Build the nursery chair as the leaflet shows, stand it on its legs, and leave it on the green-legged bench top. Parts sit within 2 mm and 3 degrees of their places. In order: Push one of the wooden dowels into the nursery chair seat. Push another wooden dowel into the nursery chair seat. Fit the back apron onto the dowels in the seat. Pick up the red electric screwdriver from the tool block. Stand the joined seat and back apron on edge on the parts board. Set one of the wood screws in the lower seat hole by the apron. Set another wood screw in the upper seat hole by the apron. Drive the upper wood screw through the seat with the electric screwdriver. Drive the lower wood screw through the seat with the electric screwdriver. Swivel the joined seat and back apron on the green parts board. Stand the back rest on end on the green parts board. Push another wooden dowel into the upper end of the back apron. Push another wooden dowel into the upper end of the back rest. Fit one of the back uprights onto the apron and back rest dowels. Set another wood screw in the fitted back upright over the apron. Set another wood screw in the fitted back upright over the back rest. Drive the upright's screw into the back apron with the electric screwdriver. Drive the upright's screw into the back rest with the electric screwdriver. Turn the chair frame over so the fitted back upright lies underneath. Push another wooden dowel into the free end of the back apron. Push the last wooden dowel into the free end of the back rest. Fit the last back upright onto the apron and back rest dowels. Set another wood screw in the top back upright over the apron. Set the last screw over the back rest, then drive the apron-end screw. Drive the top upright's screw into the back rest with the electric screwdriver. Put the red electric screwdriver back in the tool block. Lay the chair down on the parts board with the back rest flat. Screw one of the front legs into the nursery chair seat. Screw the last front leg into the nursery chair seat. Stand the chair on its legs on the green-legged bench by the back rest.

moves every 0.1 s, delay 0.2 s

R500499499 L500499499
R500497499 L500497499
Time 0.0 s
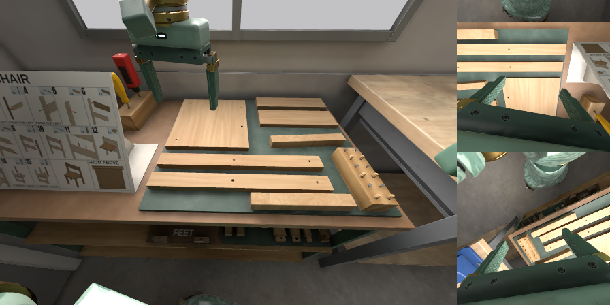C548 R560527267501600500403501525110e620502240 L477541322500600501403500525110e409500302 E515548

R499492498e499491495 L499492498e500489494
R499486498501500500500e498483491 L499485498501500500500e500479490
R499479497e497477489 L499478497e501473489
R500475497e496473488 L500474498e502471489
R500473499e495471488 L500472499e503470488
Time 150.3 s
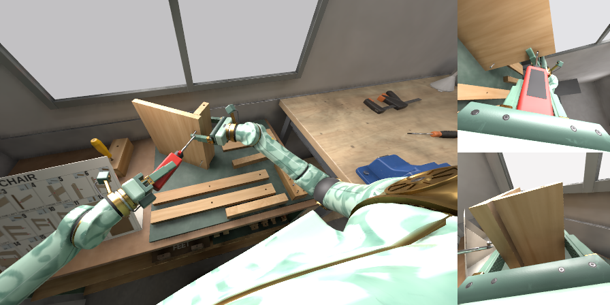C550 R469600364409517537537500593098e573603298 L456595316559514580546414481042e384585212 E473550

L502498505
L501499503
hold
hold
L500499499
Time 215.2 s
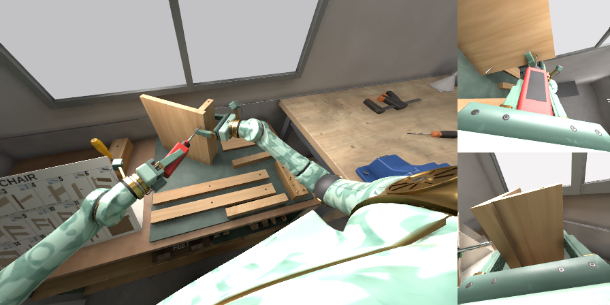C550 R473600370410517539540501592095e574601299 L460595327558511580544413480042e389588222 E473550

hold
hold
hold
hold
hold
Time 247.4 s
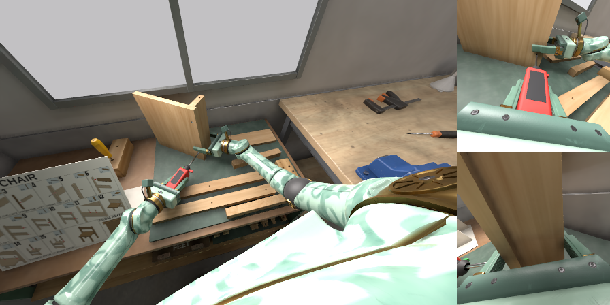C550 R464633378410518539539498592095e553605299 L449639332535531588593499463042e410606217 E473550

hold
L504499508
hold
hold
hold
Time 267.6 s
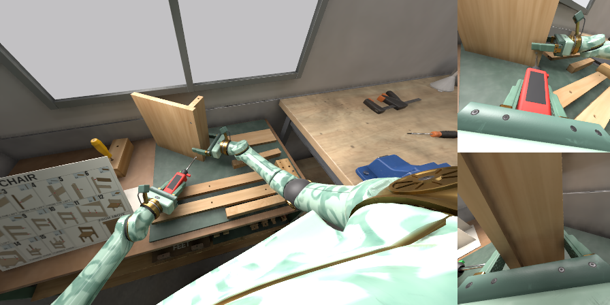C550 R462633376409517537538500592095e552605298 L448640327535532588593500463042e409606212 E473550

L500479479499500500500
L495474474493498499500
L488473474486496497500e492496479
L481471471479495496500
L476469468475494496500
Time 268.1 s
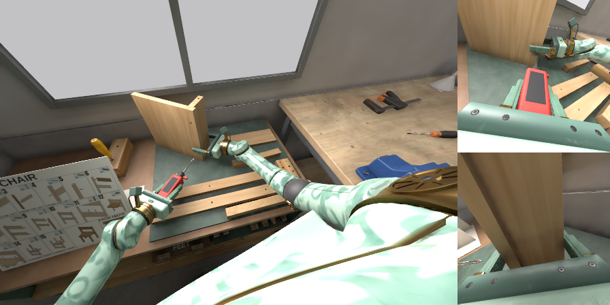C550 R462633376409517538538500592095e552605298 L446632319534538586594497465042e409607204 E473550

L474467465472494496500
L474467464471493496500
L475467463471493496500
L475467463471493496500
L473469462471493497500
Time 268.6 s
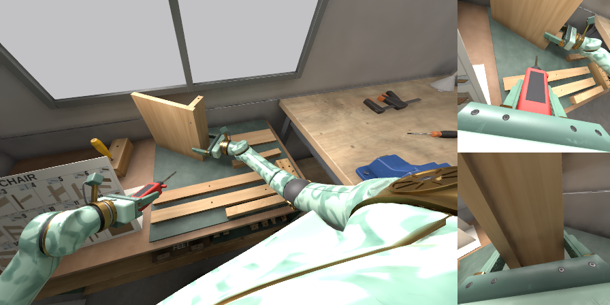C550 R462633376409517537538500592095e552605298 L434615302529571564596477483042e394596201 E473550

L471473460471492498500
L469479457471490501500
L467485455471489503500
L465491453472488504500
L464494453473488505500
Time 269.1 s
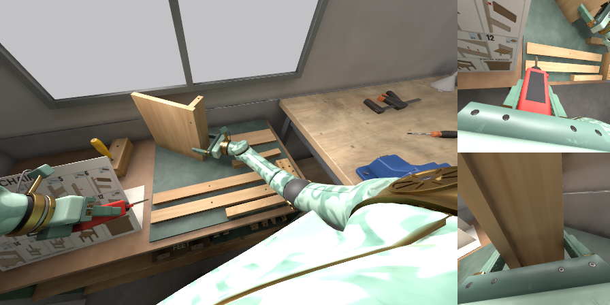C550 R462633376409517537538500593095e552605298 L420602282524593526595472512042e378576206 E473550

L464496453473488507500
L466496455474488507500
L473496463480490505500
L480497473486493504500
L489498484491496502500
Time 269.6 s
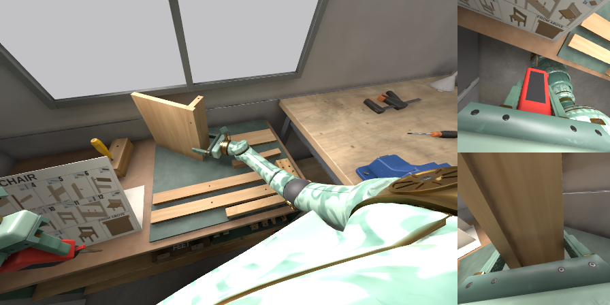C550 R462633376409517537538500593095e552605298 L402600258514598486591493540042e371559200 E473550

L495499493495498501500
L498499498
hold
hold
hold
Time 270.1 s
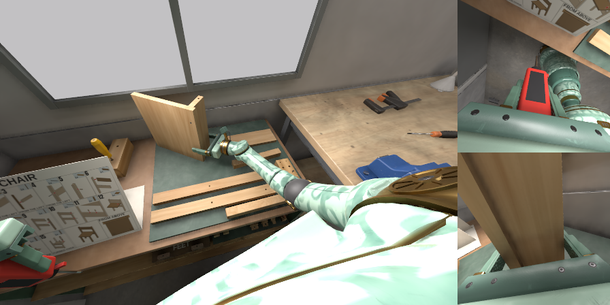C550 R462633376409517537538500592095e553605298 L398600252513596476589500545042e370555197 E473550

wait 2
Re505497505
R500500501e510494510
Re512492512
Re511492512
R502500500500501499500e511493508
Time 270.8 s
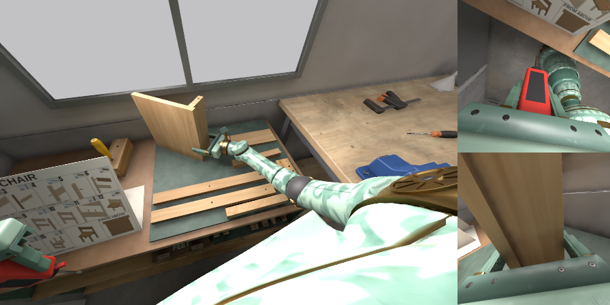C550 R462633376409517538538500592095e554604300 L398600252513596476589500545042e370555197 E473550

R505500498500505499500e513500499
R508501494500510499500e515505490
R512501492500513499500
R513502490500514500500 L501498499
R514502490500514500500
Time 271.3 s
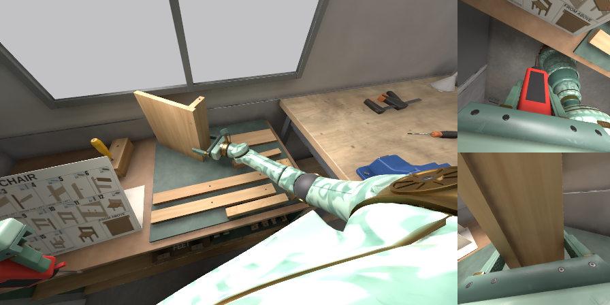C550 R464633374413517546546500589095e560603301 L398600252513596476589500545042e371555197 E473550

R513502490500514500500
R513502489500513500500
R514502489500513500500
R514503488500512500500
R514503489500513500500
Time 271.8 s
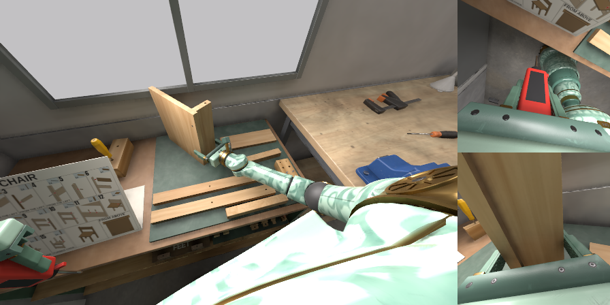C550 R470633370426517566567500575095e568605296 L398600252513596476589500545042e371555197 E473550

R513503489500513499500
R512503490500511499500
R508503493
hold
hold
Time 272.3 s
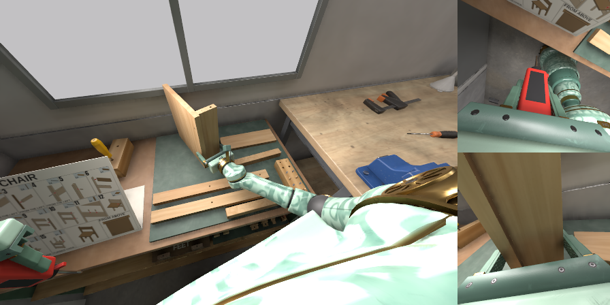C550 R475633366441516579580500560095e568609287 L398600252513596476589500545042e370555197 E473550

hold
R503503498500501499515
hold
hold
R501499500500500500500
R502499498
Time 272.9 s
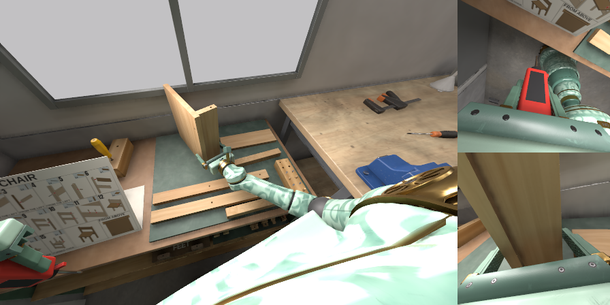C550 R475634365442517580581499559110e568610286 L398600252513596476589500545042e370555197 E473550

R509497488
R516495477
R519494473
R517494476
R511496485
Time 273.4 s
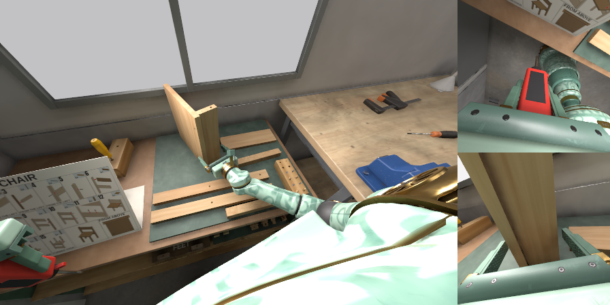C550 R480633359442517579581500559110e573610283 L398600252513596476589500545042e370555197 E473550

R506498493
R502499498
hold
hold
R500482500
R500463500
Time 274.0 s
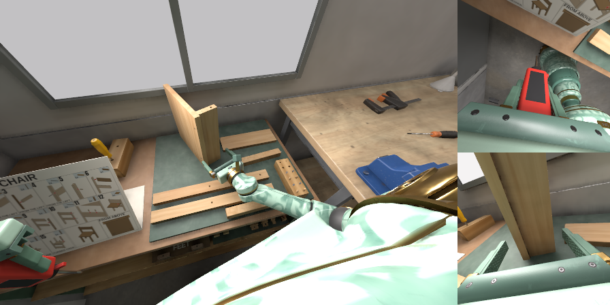C550 R484631354442517580581500559110e580609278 L398600252513596476589500545042e370555197 E473550

R500450500
R500446499
R499444499
R499443499
R499442500
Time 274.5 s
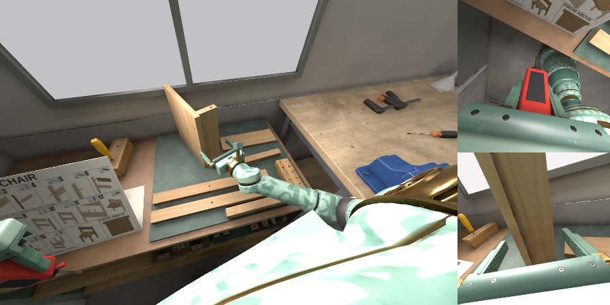C550 R484613354442517580581500559110e584605285 L398600252513596476589500545042e370555197 E473550

R500442500
R500442500
R500442499e484493522
R500442499e479493523
R500444499e476491526
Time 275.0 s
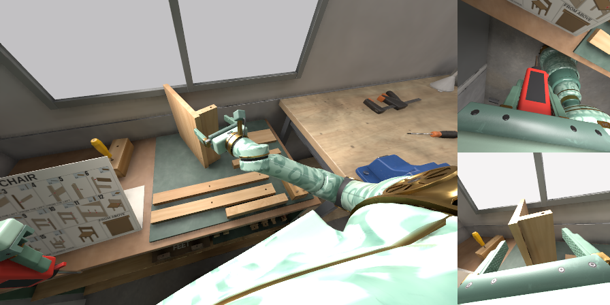C550 R484583354442517580581499559110e582599298 L398600252513596476589500545042e370555197 E473550

R500448500e475489526
R500457500e476490522
R500474499
R500490499
hold
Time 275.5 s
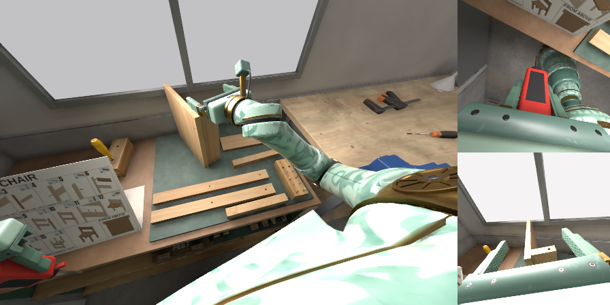C550 R484556353442517580581499559110e570594310 L398600252513596476589500545042e370555197 E473550

hold
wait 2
R501500500
R501501500
hold
hold
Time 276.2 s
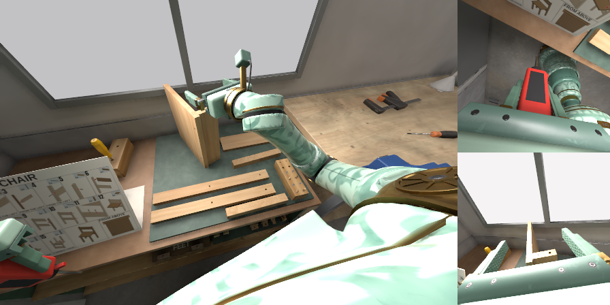C550 R484554353442517580581499559110e569594311 L398600252513596476589500545042e370555197 E473550

hold
B499497503
B496489511
B492478523
R504499500500500501500 B489468534
B487461540
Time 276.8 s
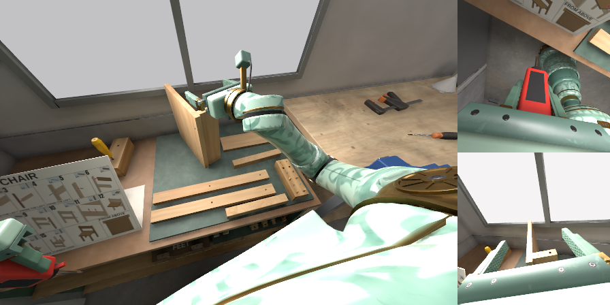C550 R484554354442517580581499559110e570594311 L398600252513596476589499545042e371555197 E473550

B486458543
B486460542
B488465537
R499499499 B491474527
L499499500499500500500 B495485515
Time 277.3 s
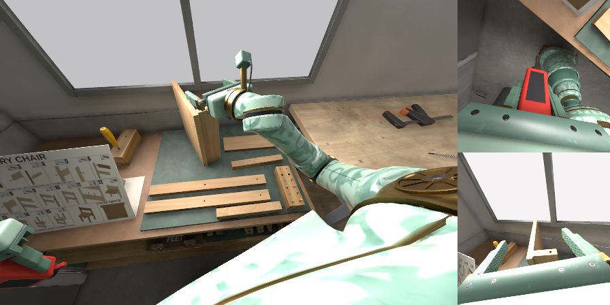C550 R484554354442517580581500559110e569594311 L398600252513596476589500545042e370555197 E473550

B497493508
B495490511
B491480522
B486470533
B483463540
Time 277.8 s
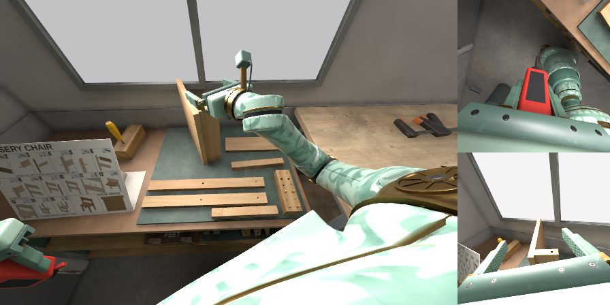C550 R484554353442517580581500559110e570594311 L398600252513596475589500545042e371555197 E473550

B482460543
B483461542
B485466537
L500499500 B489474528
B493485516
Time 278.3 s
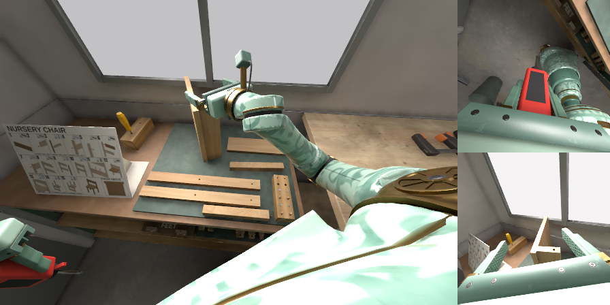C550 R484554354442517580581500559110e569594311 L398600252513596475589500545042e370555198 E473550

hold
hold
hold
hold
hold
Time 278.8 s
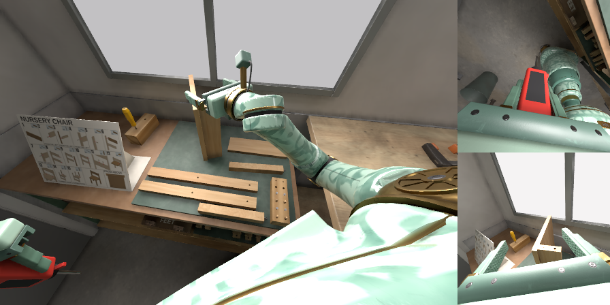C550 R484554354442517580581500559110e569594311 L398600252513596475589500545042e370555197 E473550

R500499505498501506496
R499499511496501512500
R499499517494502518500
R500499521493503523500
R500498523491503526500
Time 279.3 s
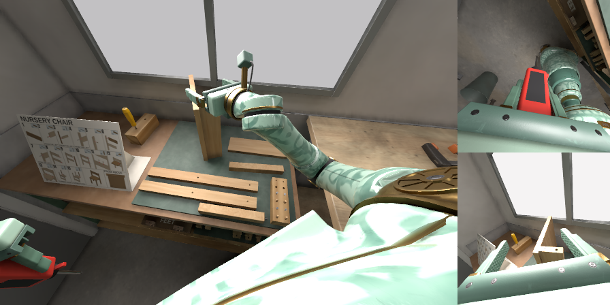C550 R484554356441515580581508558106e569595310 L398600252513596475589500545042e370555197 E473550

R499499523491501526500
R500500523491500527500e492513485
R502501524491498527500e492512485
R503501523491496527500
R503503522491494526500
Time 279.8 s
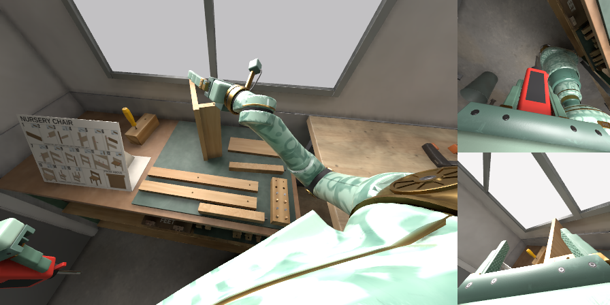C550 R483554368440501580569552551106e567600304 L398600252513596475589500545042e370555197 E473550

R503507520489492524500
R504510519488489523500
R506514517486487521500
R508518515484486518500
R510523513482486515500
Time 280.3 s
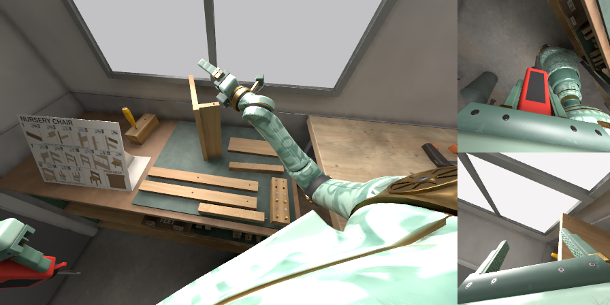C550 R484557379433487573532585543106e568602301 L398600252513596475589500545042e370555197 E473550

R512526511480485511500
R513527508480487508500
R514527506480489505500
R514527505481490503500
R517525505482493500500
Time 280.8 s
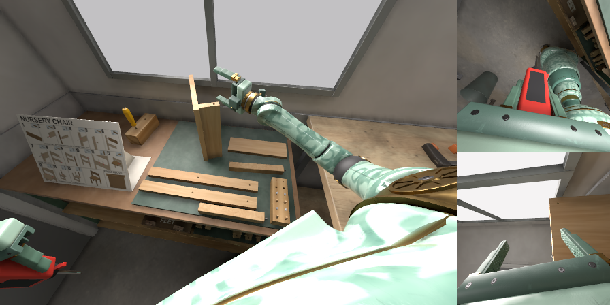C550 R488570386419491559500599515106e588588308 L398600252513596475589500545042e370555197 E473550

R520525504482495499500
R521528502479494499500
R525533501476494498500
R528537499473495496500
R531538498471498495500
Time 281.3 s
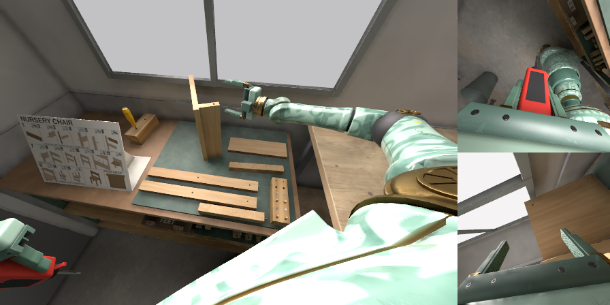C550 R497584388412508548497598480106e600558319 L398600252513596475589500545042e370555197 E473550

R534536497471500494500
R536535496471502494500
R537533496471504494500
R538531496472505493500e500490501
R539528494473507493500e503493498
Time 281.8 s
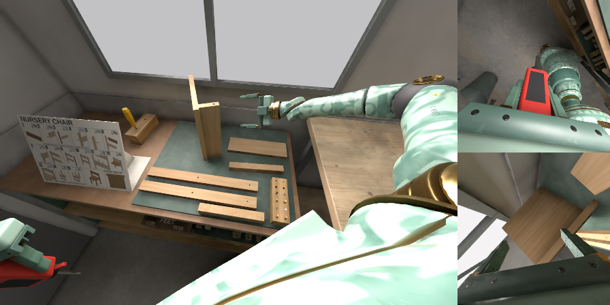C550 R514602388413536535505576436106e601542321 L398600252513596475589500545042e370555197 E473550

R541527493473509492500e504495497
R541523492474510492500e504495497
R542522491474511492500e504496497
R541521491475512492500e503498498
R540520492476512492500e501500499
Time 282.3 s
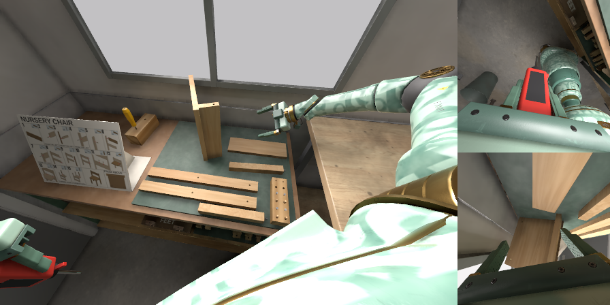C550 R535617385424561523501537407106e602539320 L398600252513596475589500545042e370555197 E473550

R526524494480510494500e494509505
R504533498486506496500e484519511
R487537501493503497500e481526512
R479533503e482526509
R483522502e487520506
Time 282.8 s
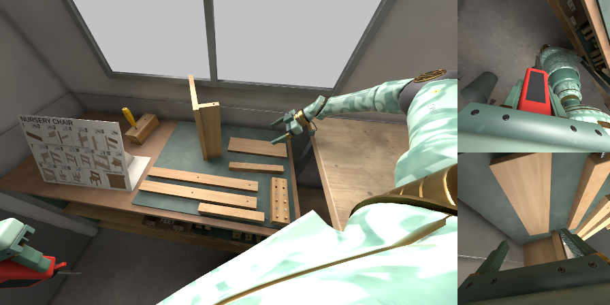C550 R550629382435576510486501401106e600542322 L398600252513596475589500545042e370555198 E473550

R490512501500500500500e492511502
R496504501
hold
hold
R500500499
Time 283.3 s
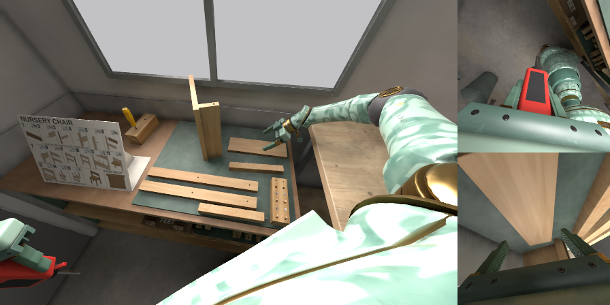C550 R543640383437577509485499401106e594551325 L398600252513596475589500545042e370555197 E473550

hold
R499504498
R497512496500500499500
R497519495
R498520497
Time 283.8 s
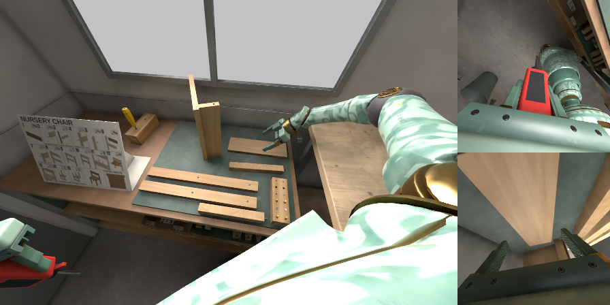C550 R543641382437577509485499401106e594551325 L398600252513596475589500545042e370555197 E473550

R500519499
R500518500
R501515499
R500507499
hold
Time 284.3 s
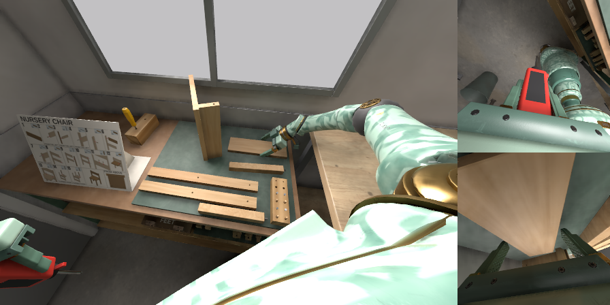C550 R542652381437577509485499401106e589558325 L398600252513596475589500545042e370555197 E473550

R500499500
R500500500500500500460
R500500500500500500460
R500499500500500500460
R500499499500500500490
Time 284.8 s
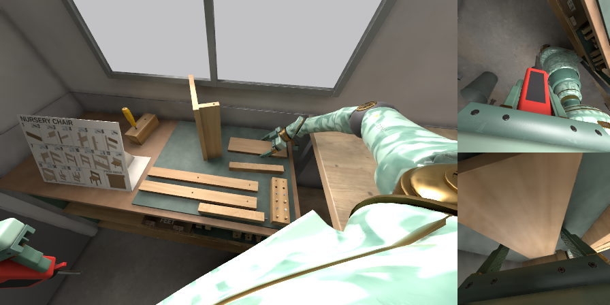C550 R542653381437577509485499401094e588560325 L398600252513596475589500545042e370555197 E473550

R500499500500500500490
R500499500500500500490
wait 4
R500498500
hold
hold
hold
R501486499
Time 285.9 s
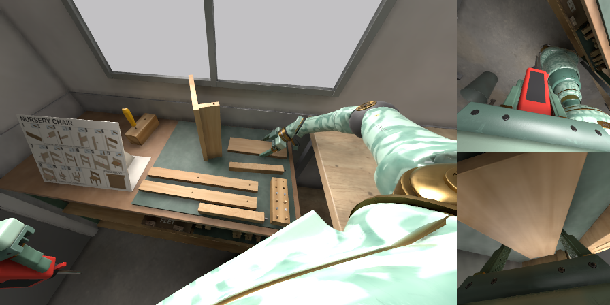C550 R542653381437578509485499401095e588559325 L398600252513596475589500545042e370555197 E473550

R501473499
R501465499
R501464496
R505465490
R509468481e531481481
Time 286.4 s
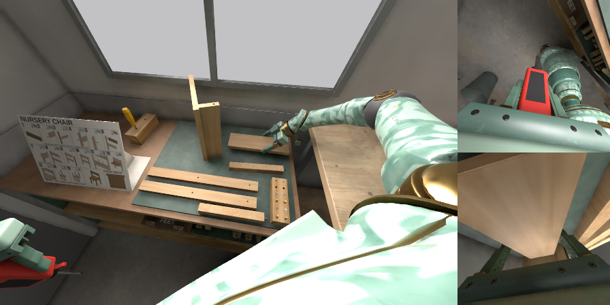C550 R542642381438578509485499401095e593552325 L398600252513596475589500545042e370555197 E473550

R515471469e539486471
R519473461e543490462
R520477461
R517481467
R509488480
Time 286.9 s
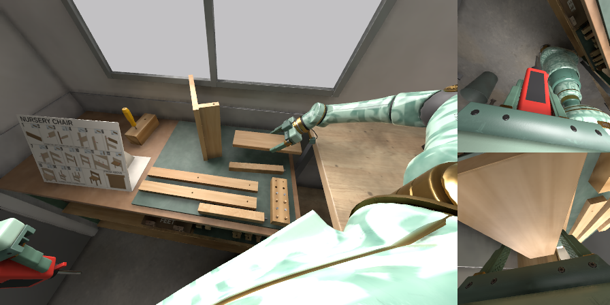C550 R549627368438578510484500401095e610543313 L398600252513596475589500545042e370555197 E473550

R503495492
hold
hold
hold
hold
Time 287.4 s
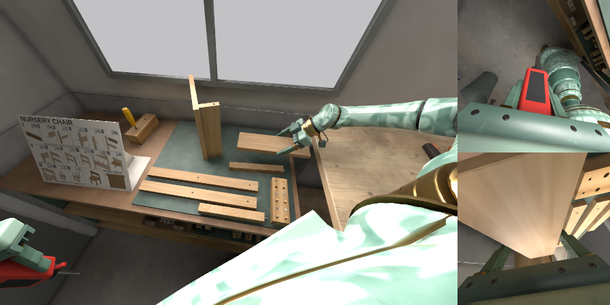C550 R552624361437577509485499401095e618541303 L398600252513596475589500545042e370555197 E473550

hold
R501499499
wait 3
B500502499
B499508496
B498517492
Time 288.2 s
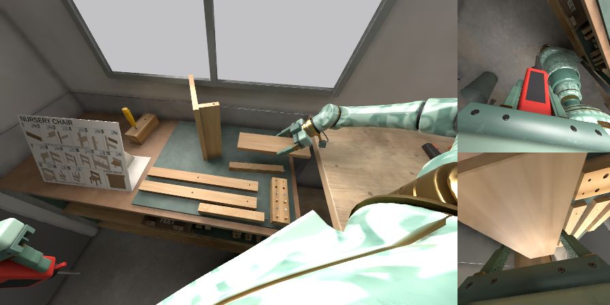C550 R552624361437577509485499401095e618541304 L398600252513596475589500545042e370555197 E473550

B497527488
B496535484
B496542481
B495547478
B495551476
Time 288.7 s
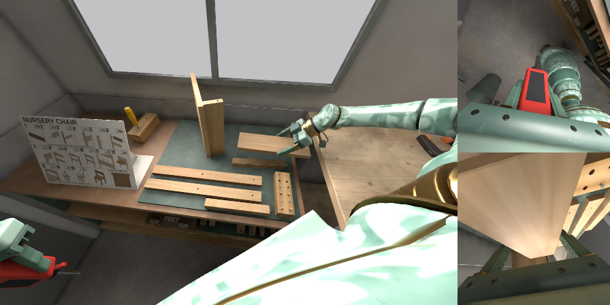C550 R552624361437577509485499401095e619541306 L398600252513596475589500545042e372555198 E473550

B495554475
B495555475
B495554475
B495552476
B495547479
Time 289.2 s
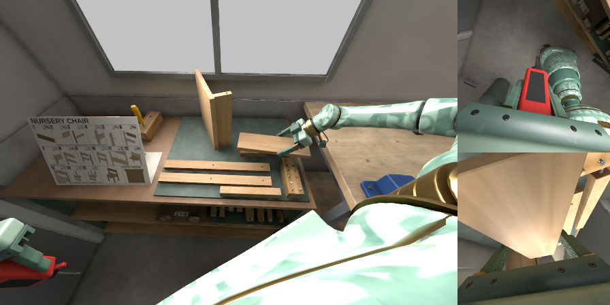C550 R552624361437577509485499401095e620541306 L398600252513596475589500545042e373555198 E473550

B495542481
B496535484
B497527488
B498517492
B499508496
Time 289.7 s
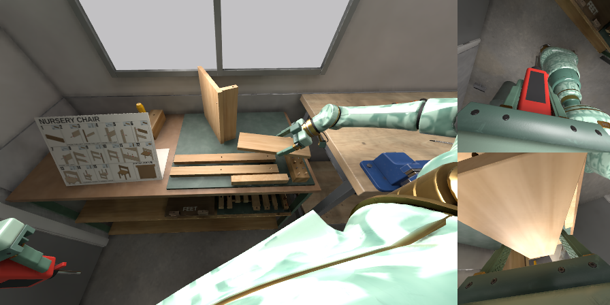C550 R552624361437577509485499401095e619541305 L398600252513596475589500545042e372555198 E473550

B499505497
B498509496
B495518491
B492527487
B490534484
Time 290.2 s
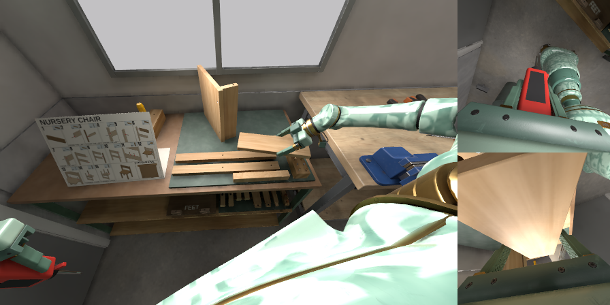C550 R552624361437577509485499401095e618541304 L397599252512596475589501545042e370555197 E473550

B489540481
B488544478
B488548476
B487550475
B486551475
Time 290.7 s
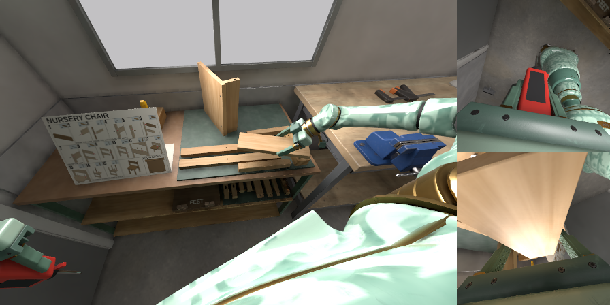C550 R552624361437577509485499401095e619541306 L398600252513596475589500545042e372555198 E473550

B486549476
B488547477
B489543479
B490538481
B491531485
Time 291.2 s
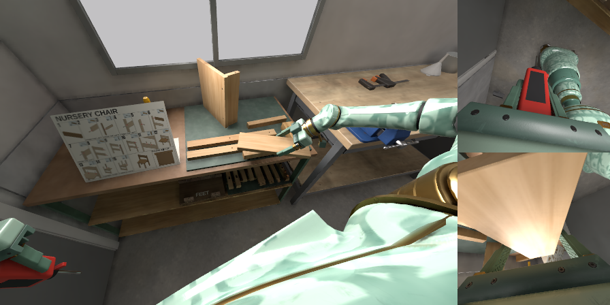C550 R552624361437577509485499401095e619541306 L398600252513596475589500545042e372555198 E473550

B493524488
B495516492
B498508496
hold
hold
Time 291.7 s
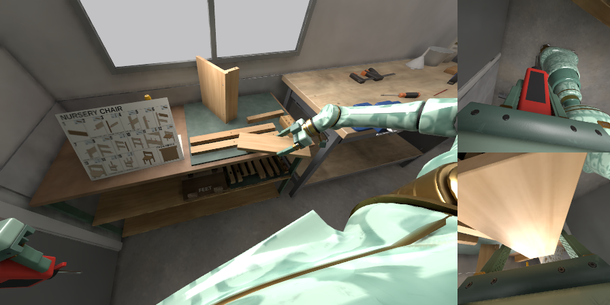C550 R552624361437577509485499401095e619541304 L398600252513596475589500545042e371555198 E473550

hold
hold
hold
hold
hold
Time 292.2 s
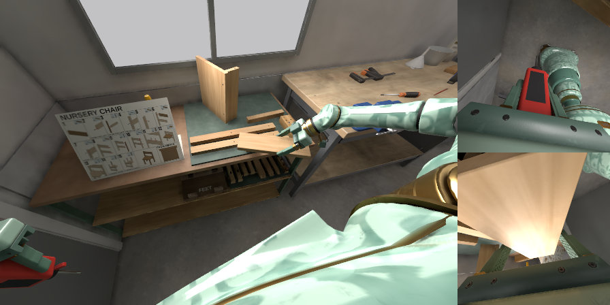C550 R552624361437577509485499401095e618541304 L398600252513596475589500545042e370555197 E473550

R501489500504497500500
R501478500509493498500
R501466500515488497500
R500459500518485497500
R496458502520484496500
R490462505521484496500
